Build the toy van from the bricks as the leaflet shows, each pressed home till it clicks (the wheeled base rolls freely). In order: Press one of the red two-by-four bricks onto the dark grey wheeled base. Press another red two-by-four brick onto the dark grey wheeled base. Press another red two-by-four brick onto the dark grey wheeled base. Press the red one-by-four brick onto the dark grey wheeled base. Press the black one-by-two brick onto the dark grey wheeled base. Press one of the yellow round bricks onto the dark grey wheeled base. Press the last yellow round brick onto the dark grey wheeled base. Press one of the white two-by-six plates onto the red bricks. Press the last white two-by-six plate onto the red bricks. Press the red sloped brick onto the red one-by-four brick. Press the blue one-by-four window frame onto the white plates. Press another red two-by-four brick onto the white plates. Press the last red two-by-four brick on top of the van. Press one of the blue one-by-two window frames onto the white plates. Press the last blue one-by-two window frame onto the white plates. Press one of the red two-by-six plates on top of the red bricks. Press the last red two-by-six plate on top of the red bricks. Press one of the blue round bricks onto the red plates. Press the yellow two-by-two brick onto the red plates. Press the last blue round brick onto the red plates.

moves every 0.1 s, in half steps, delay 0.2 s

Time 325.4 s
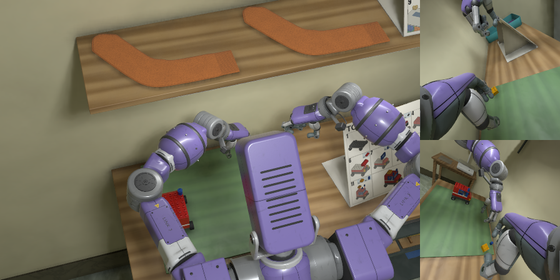C554 R566839501500600500403500524024t516519606i516574608m506543574r490540566e641806448 L523864507500600499419499441042t515482624i524425625m506424625r490460566e461810438

L572556560502494499500e614554530
L566564554e620564518
L543564537
L521556521502498501500
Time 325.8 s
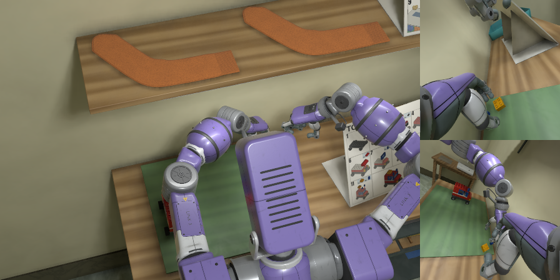C554 R566839502500600500403500524024t516519606i516574608m506543574r490540566e641806448 L539874520500600499422499437042t515482624i524425625m506424625r490460566e485820444

L505534510
L501514502
hold
hold
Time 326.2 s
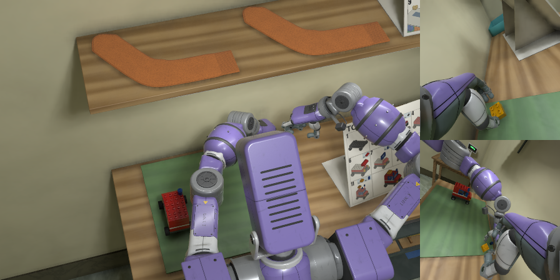C554 R566839502500600500403500524024t516519606i516574608m506543574r490540566e641806448 L543883524500600499423500437042t515482624i524425625m506424625r490460566e495825444

L500520500
L500538500502498501500t500497500i500502500m500502500
L500536500t500491500i500507500m500508500
L498518501t500488500i500511500m500512500
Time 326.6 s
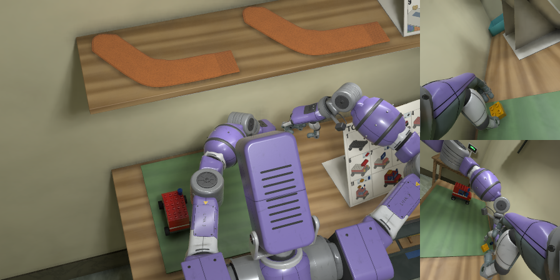C554 R566839501500600500403500524024t516519606i516574608m506543574r490540566e641806448 L543886524500600500423500437042t515482624i524425625m506424625r490460566e495827444

L500506500t500489500i500511500m500512500
Lt501500500i500503501m500503500
Lt501494498i499500499m500501498r500500499
Lt502487496i499502498m499503497r500500497
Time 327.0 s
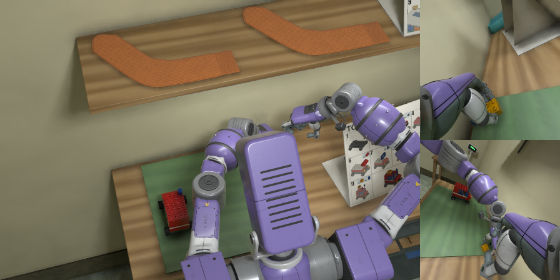C554 R567839501500600500403500524024t516519606i516574608m506543574r490540566e641806448 L543889524500600501423500436028t514476625i524433626m507433626r490460566e496828443

Lt502484495i499504498m499505497
Lt501486497r500500497
Li499507499m500507498r500500497
hold
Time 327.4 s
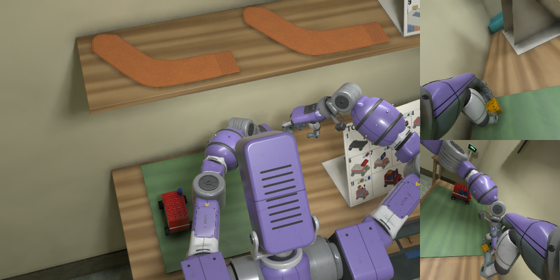C554 R566839501500600500403500524024t516519606i516574608m506543574r490540566e641806448 L543889524500600500423500436027t515473624i524431625m506432625r490460563e496828443

L498496499r500500497
L495476496500502500500
L488452490500506500500r500499497
L470434473500510500500
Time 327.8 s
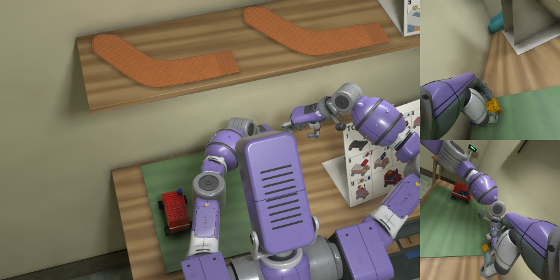C554 R567839502500600500403500524024t516519606i516574608m506543574r490540566e641806448 L543888524500600500423500436027t515474624i524432625m506432625r490459559e494828444

L453432453500512500500e388452493
L438438439500514500500t500487496r500499498e377452479
L430444430498514499500e380460468
L427452427499516498500e389472460
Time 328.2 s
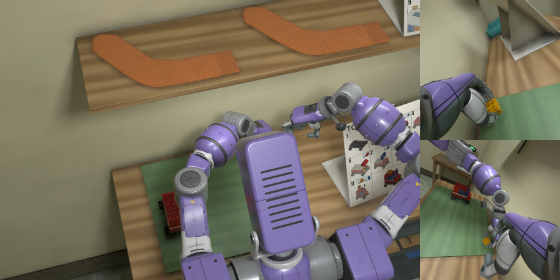C554 R566839502500600500403500524024t516519606i516574608m506543574r490540566e641806448 L536876518499600501419500442027t515474624i524432625m506432625r490458557e473819442

L426460425499516498500
L426466425498514499500
L422468424498514499500
L422472424498516499500e419490440
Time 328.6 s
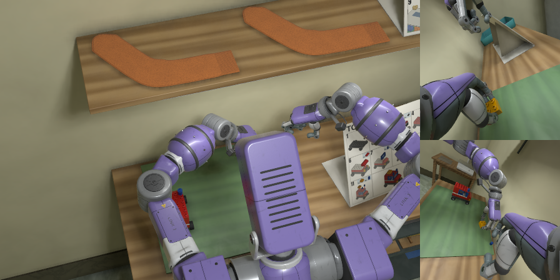C554 R566839502500600500403500524024t516519606i516574608m506543574r490540566e641806448 L522867503500600502413501450027t515474624i524432625m506432625r490458556e452814433

L422476424498516499500e425490435
L422478424498514499500e430494430
L421480421498514499500e434500425
L422484422498516499500e441502423
